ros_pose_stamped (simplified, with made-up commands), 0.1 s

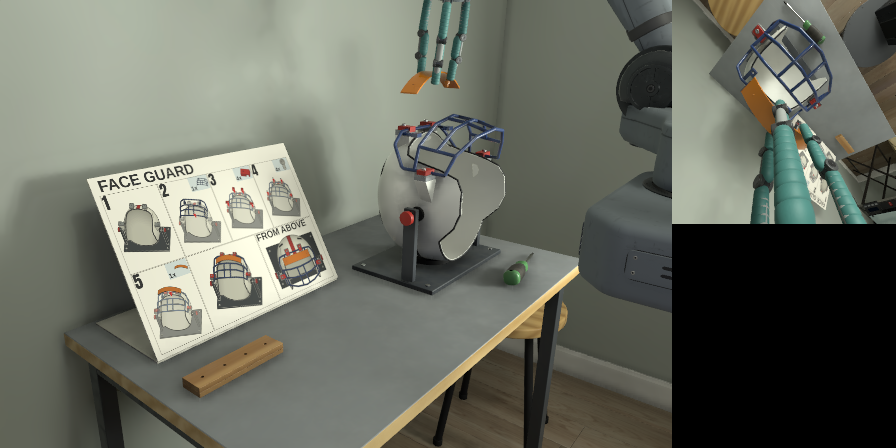R 573 -221 408, 16 -7 -98, -99 -3 -16, 52. Camera -15 760 472, 62 -72 -31, -76 -65 0
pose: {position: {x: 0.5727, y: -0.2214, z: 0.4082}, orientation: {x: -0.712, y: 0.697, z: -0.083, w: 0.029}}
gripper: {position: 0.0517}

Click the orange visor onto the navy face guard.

pose: {position: {x: 0.5874, y: -0.2523, z: 0.3722}, orientation: {x: -0.710, y: 0.697, z: -0.091, w: 0.029}}
gripper: {position: 0.0463}
